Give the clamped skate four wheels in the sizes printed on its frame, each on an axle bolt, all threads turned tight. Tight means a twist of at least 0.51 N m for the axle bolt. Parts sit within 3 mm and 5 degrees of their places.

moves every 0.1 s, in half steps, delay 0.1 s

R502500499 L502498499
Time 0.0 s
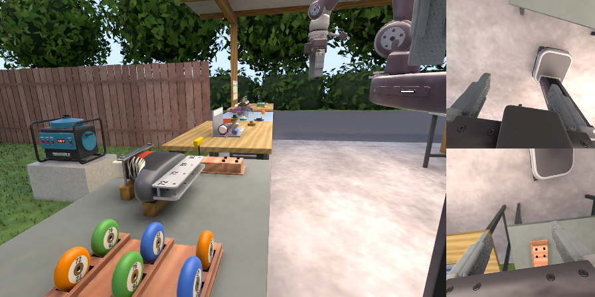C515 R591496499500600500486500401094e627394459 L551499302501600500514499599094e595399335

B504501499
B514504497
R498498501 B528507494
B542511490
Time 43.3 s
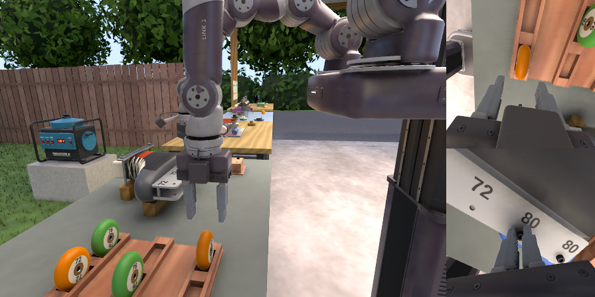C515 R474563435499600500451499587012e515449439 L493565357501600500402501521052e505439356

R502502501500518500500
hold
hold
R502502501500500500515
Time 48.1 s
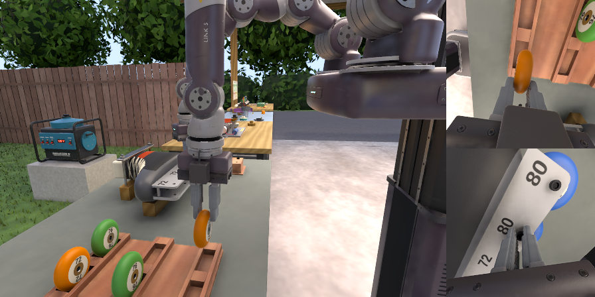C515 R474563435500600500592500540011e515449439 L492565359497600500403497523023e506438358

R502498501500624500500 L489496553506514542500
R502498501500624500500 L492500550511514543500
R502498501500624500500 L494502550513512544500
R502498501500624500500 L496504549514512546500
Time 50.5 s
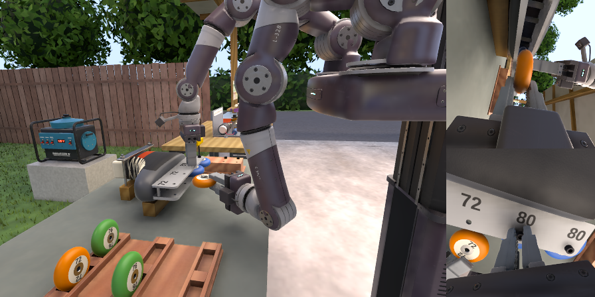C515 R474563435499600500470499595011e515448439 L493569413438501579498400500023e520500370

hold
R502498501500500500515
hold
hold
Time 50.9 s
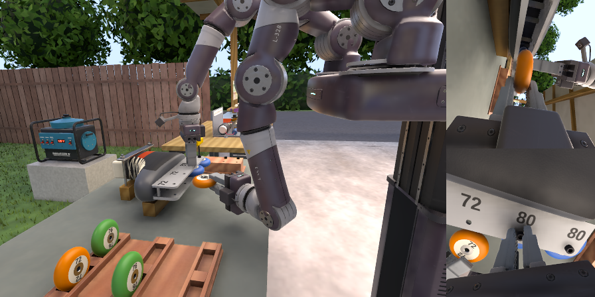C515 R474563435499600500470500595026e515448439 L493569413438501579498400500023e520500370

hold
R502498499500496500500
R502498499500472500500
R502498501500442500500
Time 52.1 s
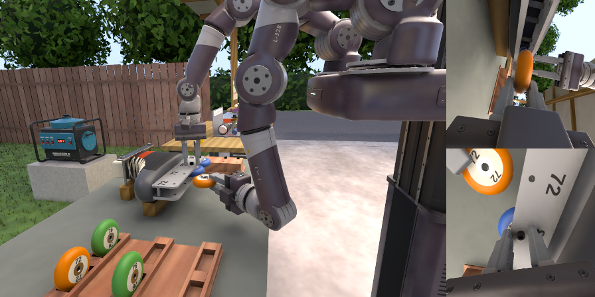C515 R474563435499600500405499468026e515448439 L493569413438501579498400500023e520500370

R502498501500376500500
R502498501500378500500
R502498499500378500500
R502498499500376500500
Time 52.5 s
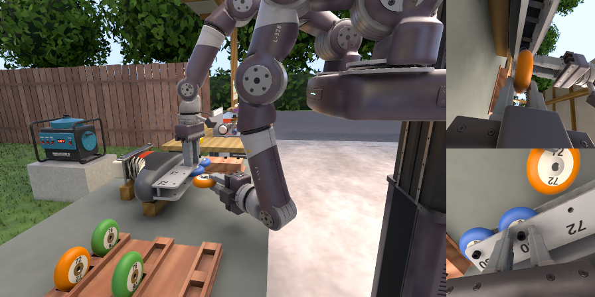C515 R474563435499600500465500406026e515448439 L493569413438501579498400500023e520500370

R502498499500376500500
R502498499500376500500
R502498499500376500500
R502498501500376500500
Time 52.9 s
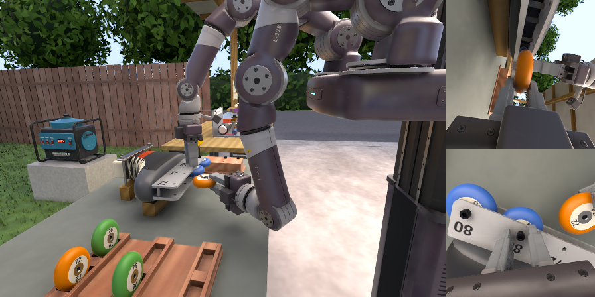C515 R474563435500600500551500414026e515448439 L493569413438501579498400500023e520500370

R502498501500376500500
R502498501500376500500 L498498501501500502500
R502498499501376502500 L482496503
R502498499501376502500 L464496507
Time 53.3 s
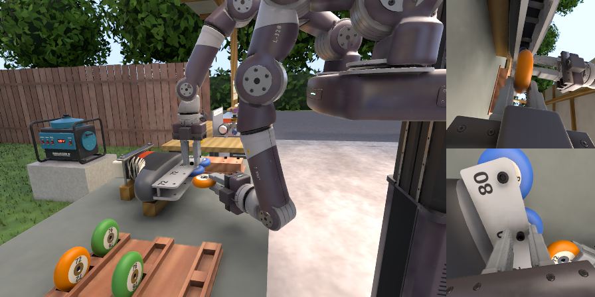C515 R474563435500600500599500485026e515449439 L493569413438501579499400500023e520500370

R502498499500376500500 L453496510
R502500501500376500500 L453498510
R502500501500376500500 L463498509498498501500
R502498501500380500500 L473498506
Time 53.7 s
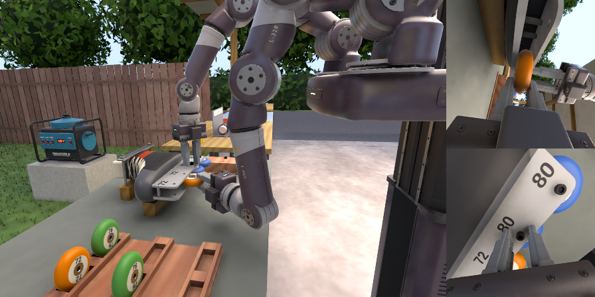C515 R474563435500600500574500567026e515449439 L483569415438501579499400500023e517500369

R502498499500396500500 L478498504
R502498499501420502500 L482498503
R502498499501454502500 L489498503
hold
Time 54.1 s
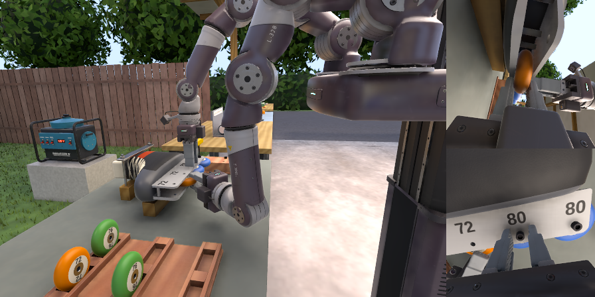C515 R474563435499600500515500599026e515449439 L478569416438501578499400501023e516499369

hold
hold
R502498501500500500474 L502498499500500500519
hold
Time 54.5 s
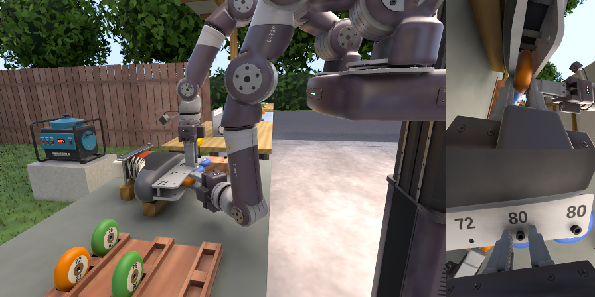C515 R474563435499600500512500599023e515449439 L478569416438501578499400501026e516499370

R502498501
hold
R502498501500516500500 L510498493
R502498501500542500500 L522498477
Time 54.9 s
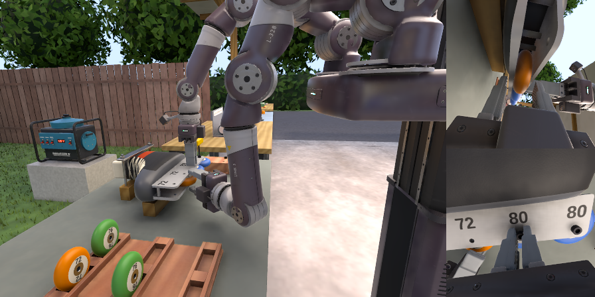C515 R474563435499600500513500599011e515449439 L478569416438501578499400501042e516499369

R502498501500574500500 L532494455500498500510
R502498501500602500500 L537484437500494500500
R502498501500618500500 L536472418500484500500
R502498501500622500500 L529462401498476499500
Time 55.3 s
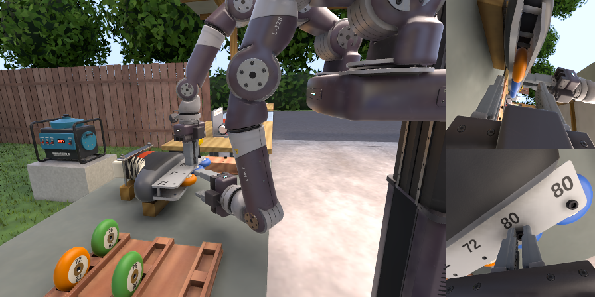C515 R474563435500600501566500575011e515449439 L485567405435502576498400501052e516498363

R502498501500622500500 L517460397489468493500
R502498501500622500500 L503468405483460486500
R502498501499624502500 L492476417477456480500
R502498501501624502500 L484482427475458474500
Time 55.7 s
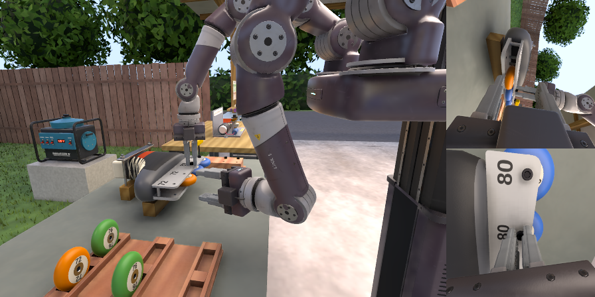C515 R474563435500600500600500497011e515449439 L487560385419513558490401509052e517487350

R502498501500624500500 L480486433476460470500
R502498501500622500500 L474490435477460465500
R502498501500624500500 L467492433478460463500
R502498501501624502500 L462494436482462460500
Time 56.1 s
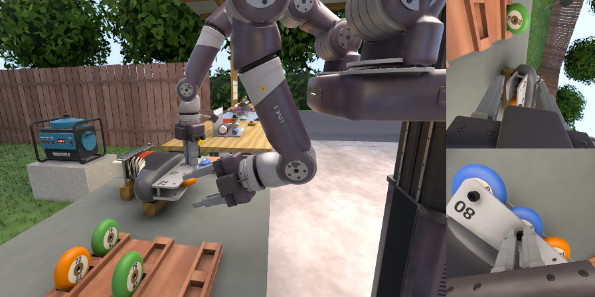C515 R474563435500600500561500420011e515449439 L482558371414541530464409519052e515470352

R502498501501624502500 L456496438483466457500
R502498501500622500500 L451498442486470452500
R502498501500624500500e502502499 L444500446487476450500e475414495
R502498501501624502500 L440502453490484445500
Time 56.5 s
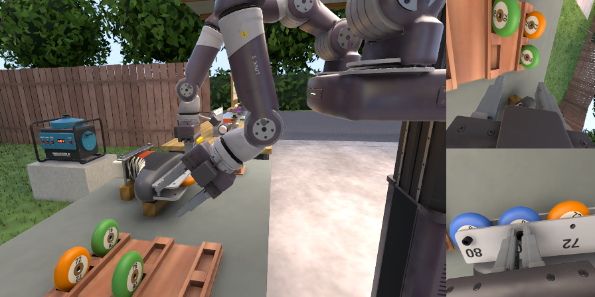C515 R474563435500600500476500403011e515449439 L473558358427568506433427517052e512451355

R502498501500624500500 L433506460493492442500
R502498501500622500500 L433506466495498443500
R502498501500620500500 L433506470496500445500
R502498501500614500500 L439508477498502446500
